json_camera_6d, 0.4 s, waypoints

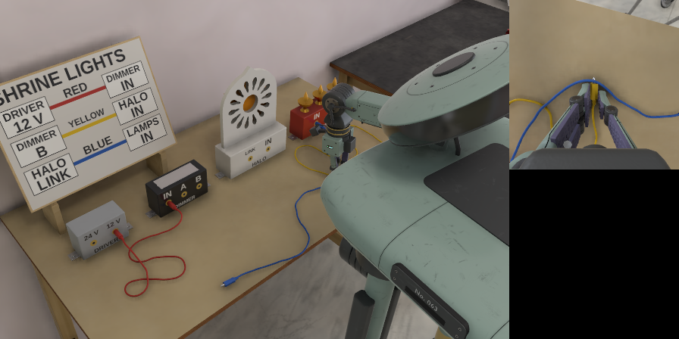R 236 14 1580, 7 80 60, -59 52 -62, 12. Base. Camera 1040, 0 -77 -64
{"arm": {"position": [0.236, 0.014, 1.580], "rotation": [0.802, 0.312, -0.509, -0.593, 0.515, -0.619], "gripper": 0.012}, "base": [0.000, 0.000, 0.000]}

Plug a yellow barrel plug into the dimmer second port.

{"arm": {"position": [0.211, -0.022, 1.567], "rotation": [0.806, 0.309, -0.505, -0.589, 0.510, -0.627], "gripper": 0.000}, "base": [0.000, 0.000, 0.000]}
